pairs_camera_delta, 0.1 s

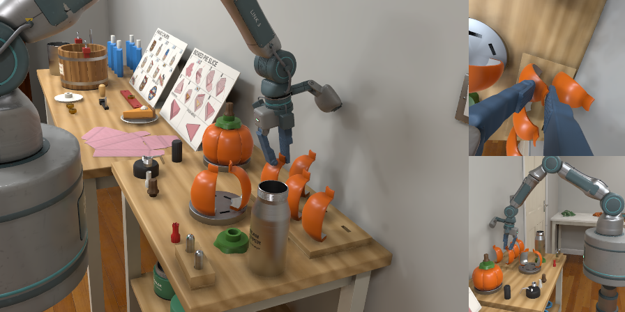R 125 4 1242, 12 87 47, 90 -30 32, 22. Base. Camera 622, 5 -92 -40

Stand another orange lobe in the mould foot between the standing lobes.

position x=-2 y=+1 z=-1 rotation rx=-0.4 ry=-0.4 rz=+0.9 | base forward=+0 left=+0 turn_left=+0.0
